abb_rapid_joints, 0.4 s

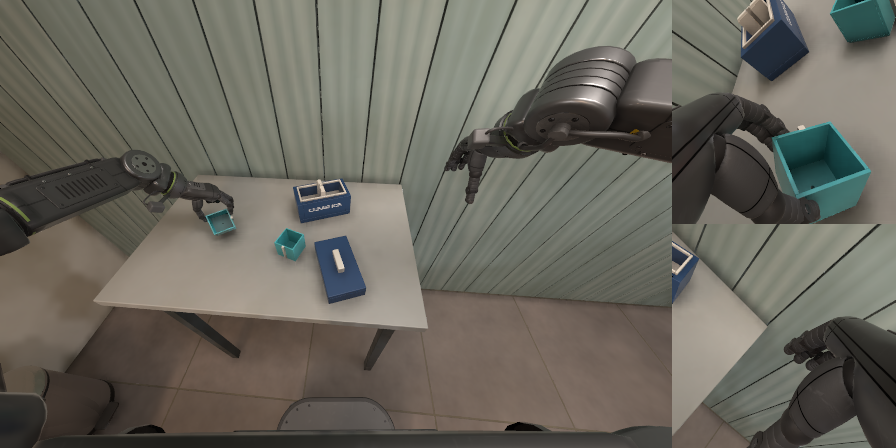R joints 142 61 -126 123 -96 67 -120, 482 -239 264, 0 0 -100, 100 0 0, 81, tips 13 -10 103, 18 89 104, 3 90 105, -11 90 102, -24 88 86. L joints 94 59 -109 74 129 -51 -62, 582 332 76, 4 1 -100, -50 87 -1, 52, tips 13 -7 104, 20 -72 105, 5 -71 105, -9 -35 47, -18 -35 43. Torso joints 697. Base. Camera 133 0 526, 67 0 -74, -1 -100 0
T_ROB_R: MoveAbsJ [142.5,61.5,-126.2,122.7,-96.3,67.1,-119.8], vmax, fine, tool0;
T_ROB_R: g_MoveTo 80.6;
T_ROB_R: Set_thumb [12.5,-10.4,103.3];
T_ROB_R: Set_index [17.8,89.0,104.3];
T_ROB_R: Set_middle [3.3,89.6,105.3];
T_ROB_R: Set_ring [-10.5,89.9,102.2];
T_ROB_R: Set_little [-23.7,87.8,85.8];
T_ROB_L: MoveAbsJ [94.1,58.9,-108.8,73.8,128.8,-51.4,-62.0], vmax, fine, tool0;
T_ROB_L: g_MoveTo 52.2;
T_ROB_L: Set_thumb [12.9,-6.6,104.4];
T_ROB_L: Set_index [19.6,-71.5,105.1];
T_ROB_L: Set_middle [5.1,-71.4,105.3];
T_ROB_L: Set_ring [-8.5,-34.9,47.1];
T_ROB_L: Set_little [-18.3,-35.2,42.8];
Set_torso [697.4];
Set_base [0.0,0.0,0.0];

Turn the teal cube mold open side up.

T_ROB_R: MoveAbsJ [142.6,61.5,-126.1,122.7,-96.0,67.3,-120.0], vmax, fine, tool0;
T_ROB_L: MoveAbsJ [82.7,49.2,-101.2,46.9,149.9,-69.5,-43.5], vmax, fine, tool0;
T_ROB_L: g_MoveTo 37.3;
T_ROB_L: Set_thumb [13.7,-27.5,101.6];
T_ROB_L: Set_index [18.8,-61.0,104.3];
T_ROB_L: Set_middle [5.0,-61.1,103.2];
T_ROB_L: Set_ring [-8.6,-35.1,46.8];
T_ROB_L: Set_little [-18.0,-35.2,42.8];
Set_torso [695.8];
Set_base [0.0,-0.1,0.0];
